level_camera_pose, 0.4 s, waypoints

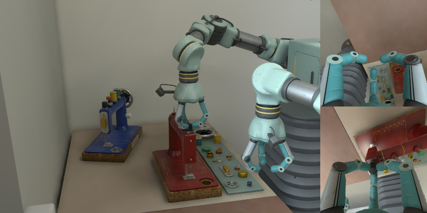R 78 385 1053, 0 100 0, 64 0 77, 16, tips 0 -17 132, 14 7 132, -13 8 132. L 260 433 844, 0 100 0, -91 0 -40, 33, tips 0 24 133, 21 -12 132, -21 -12 132. Base. Camera 600, -1 29 96, 100 3 0
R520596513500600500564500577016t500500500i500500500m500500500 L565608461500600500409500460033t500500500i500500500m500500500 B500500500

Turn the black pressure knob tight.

R519596513500600500599500485001t500512491i482491485m517490486
